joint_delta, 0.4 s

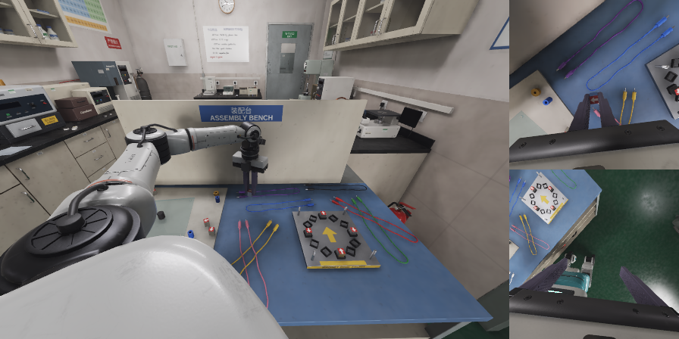R joints 150 31 -101 84 -39 115 -120, 335 -163 524, 0 0 -100, 0 -100 0, 128. L joints 83 76 -87 81 -91 86 34, 442 536 114, 0 0 -100, 49 -87 0, 19. Torso joints 400. Base. Head 54 32. Camera 123 73 571, 50 68 -53, 81 -59 0

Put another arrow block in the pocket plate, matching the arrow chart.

R500500500499500500499500 L513340498441490512578481 B500500500
